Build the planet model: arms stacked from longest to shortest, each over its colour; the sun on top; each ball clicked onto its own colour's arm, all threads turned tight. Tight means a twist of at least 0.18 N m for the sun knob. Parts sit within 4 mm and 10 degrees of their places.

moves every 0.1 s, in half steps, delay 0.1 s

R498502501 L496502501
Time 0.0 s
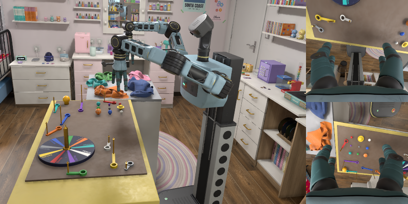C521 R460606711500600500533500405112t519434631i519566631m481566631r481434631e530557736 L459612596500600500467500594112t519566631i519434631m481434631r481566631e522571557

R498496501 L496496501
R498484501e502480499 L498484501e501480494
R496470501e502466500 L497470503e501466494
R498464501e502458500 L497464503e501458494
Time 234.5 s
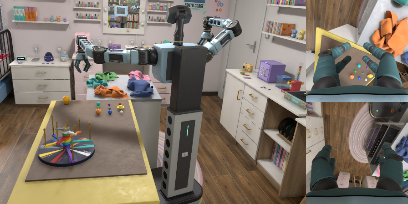C521 R608600826500600500409500458112t519434631i519566631m481566631r481434631e640551759 L373640759500600500583500556028t519522631i519478631m481478631r481522631e416597698

hold
hold
hold
hold
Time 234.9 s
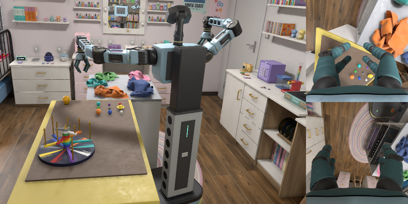C521 R607600826500600500410500457112t519434631i519566631m481566631r481434631e640551759 L373640758500600500583500556028t519522631i519478631m481478631r481522631e416597698

hold
hold
L490510489500488500500t500501500i500499500m500499500r500501500
L486518476500474500500t500504500i500497500m500497500r500503500
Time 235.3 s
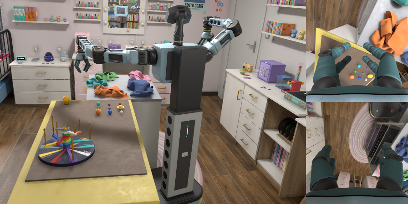C521 R607600826500600500410500457112t519434631i519566631m481566631r481434631e640551759 L373640758500600500582500557028t519522631i519478631m481478631r481522631e415597697

L477528455500454500500
L467536436500438500500t500505500i500495500m500495500r500505500
L462542422500426500500
L459544417500420500500t500505500i500494500m500495500r500506500
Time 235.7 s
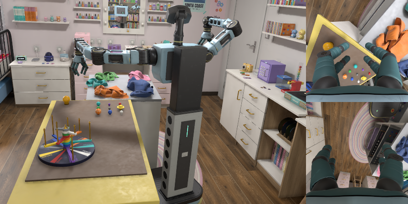C521 R607600826500600500410500457112t519434631i519566631m481566631r481434631e640551759 L368645748499600500558500581038t519527631i519473631m481473631r481527631e415599689

L460544415500418498500m500496500
L458546415500418498500t500505500i500494500m500495500r500506500
L458548413500416500500i500496500m500496500
L457548410498414500500t500504500i500496500m500495500r500504500
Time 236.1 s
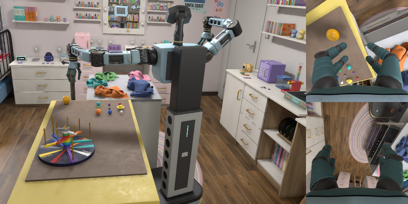C521 R607600826500600500410500457112t519434631i519566631m481566631r481434631e640551759 L361653733500600501511499599049t519532631i519468631m481468631r481532631e416599680

L458550413498414500500m500497500
L459552417500420500500
L467548434500436500500
L476540450500454502500
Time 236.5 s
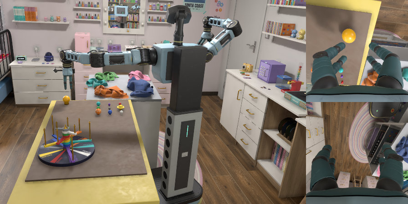C521 R607600826500600500410500457112t519434631i519566631m481566631r481434631e640551759 L355661718500600501463499593053t519535631i519466631m481466631r481534631e416599675

L484528473498474500500
L490518489500486500500
L494510499
hold
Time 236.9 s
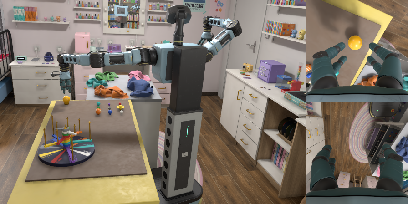C521 R607600826500600500410500457112t519434631i519566631m481566631r481434631e640551759 L353664714500600501452499588053t519535631i519466631m481466631r481534631e417600675

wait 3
L496504501
L492506500
hold
L492506500
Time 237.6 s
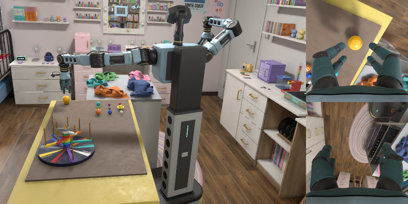C521 R607600826500600500410500457112t519434631i519566631m481566631r481434631e640551759 L353664714500600501452499588053t519535631i519466631m481466631r481534631e416600675

hold
L496504501
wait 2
L498516500498500500500
L499528498
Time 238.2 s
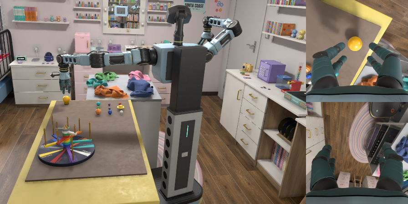C521 R607600826500600500410500457112t519434631i519566631m481566631r481434631e640551759 L353665714500600501452499588053t519535631i519466631m481466631r481534631e416600675

L499544498
L499552496
L501556496
L501554496
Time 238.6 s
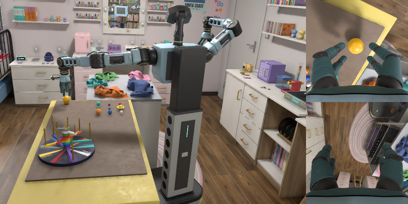C521 R607600826500600500410500457112t519434631i519566631m481566631r481434631e640551759 L353672713500600500452500588053t519535631i519466631m481466631r481534631e416602676

L499544498
L498534501
L496522501
hold
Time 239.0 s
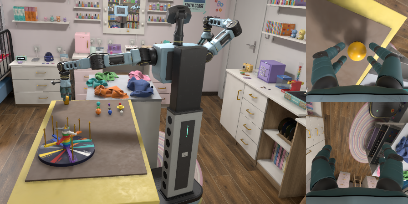C521 R607600826500600500410500457112t519434631i519566631m481566631r481434631e640551759 L354678713500600500452500588053t519535631i519466631m481466631r481534631e417604677

hold
Lt500495500i500505500m500505500r500495500
hold
Lt500495500i500505500m500505500
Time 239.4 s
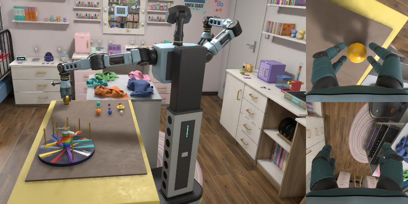C521 R607600826500600500410500457112t519434631i519566631m481566631r481434631e640551759 L354679713500600500452500588049t519533631i519467631m481467631r481533631e417604677

Lt500495500i500505500m500505500r500495500
Lt500495500i500505500m500505500
Lt500495500i500505500m500505500r500495500
L498504501t500495500i500505500m500505500r500496500
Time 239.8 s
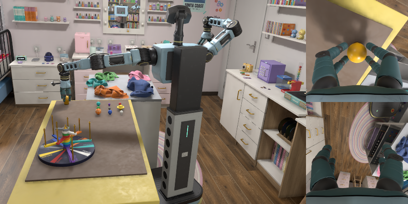C521 R607600826500600500410500457112t519434631i519566631m481566631r481434631e640551759 L354679713500600500452500588037t519527631i519473631m481473631r481528631e417604677

Lt500495500i500505500m500505500r500496500
Lt500495500i500505500m500499500r500501500
Lt500499500i500501500m500501500r500499500
Lt500495498i500508497m500510497r500491498
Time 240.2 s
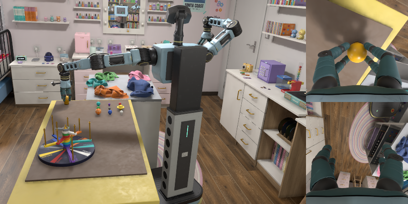C521 R607600826500600500410500457112t519434631i519566631m481566631r481434631e640551759 L354679713500600500452500588029t519522631i519477631m481474631r481527631e417604677

Lt500491497i500514495m500517495r500485496
hold
hold
L496488501r500486496
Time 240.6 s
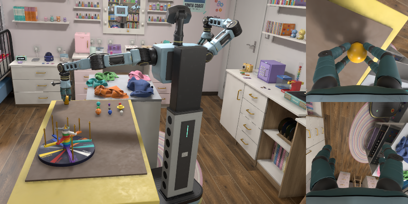C521 R607600826500600500410500457112t519434631i519566631m481566631r481434631e640551759 L354679713500600500452500588026t519521631i519479630m481476631r481525631e417604677

L496468501i500513496r500485496
L496438501t500491497m500516495
L498414501
L496392501i500514496m500517495r500484495
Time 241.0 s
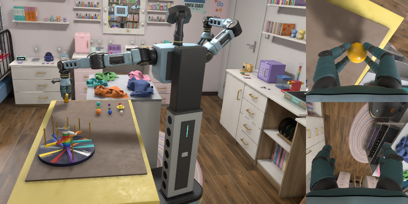C521 R607600826500600500410500457112t519434631i519566631m481566631r481434631e640551759 L354671713500600500452500588026t519521630i519479630m481476631r481525631e417601674

L498382501t499490496i500516494m500519493r500482494
L496384501t499489496i500517494m500520493r500481493
L496394501r500481494
L496418501
